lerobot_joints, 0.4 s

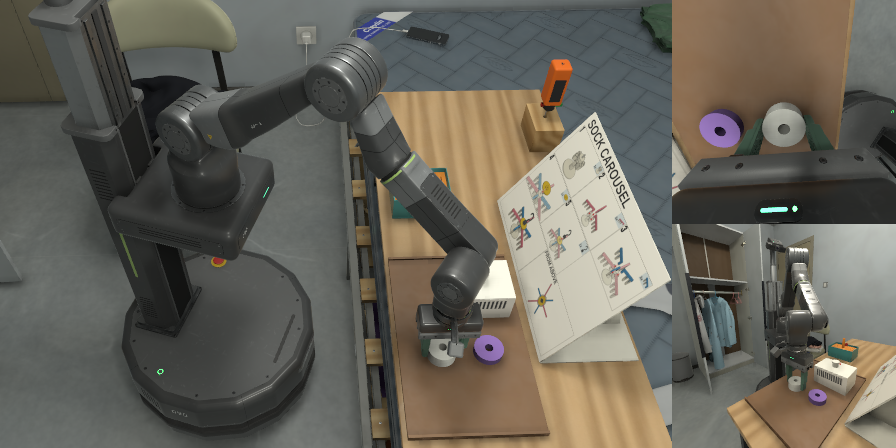R joints 16 61 64 0 54 -124, 639 -231 356, 0 0 -100, -95 -32 0, 55. Torso joints 431. Base. Camera 625 -898 1448, -19 63 -76, 96 29 0
{"j1.pos": 15.7, "j2.pos": 61.4, "j3.pos": 64.3, "j4.pos": -0.1, "j5.pos": 54.0, "j6.pos": -124.1, "grip.pos": 50, "t1.pos": 430.9, "forward.pos": 0.0, "left.pos": 0.0, "turn_left.pos": 0.0}

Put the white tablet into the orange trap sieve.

{"j1.pos": 15.7, "j2.pos": 60.5, "j3.pos": 64.2, "j4.pos": -0.1, "j5.pos": 55.0, "j6.pos": -124.0, "grip.pos": 45, "t1.pos": 430.9, "forward.pos": 0.0, "left.pos": 0.0, "turn_left.pos": 0.0}
